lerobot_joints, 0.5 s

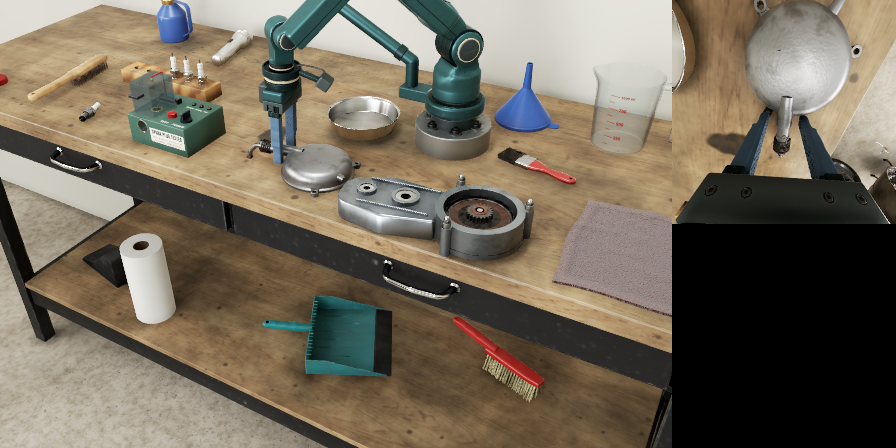R joints 38 39 90 -2 49 45, 233 -241 33, 0 -4 -100, 99 15 0, 44. Camera 1181 468 694, -69 -44 -58, -52 85 -3
{"j1.pos": 37.9, "j2.pos": 38.7, "j3.pos": 90.5, "j4.pos": -2.3, "j5.pos": 49.3, "j6.pos": 45.1, "grip.pos": 55}

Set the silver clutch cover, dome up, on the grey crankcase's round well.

{"j1.pos": 37.8, "j2.pos": 38.8, "j3.pos": 90.5, "j4.pos": -2.3, "j5.pos": 49.1, "j6.pos": 45.2, "grip.pos": 0}
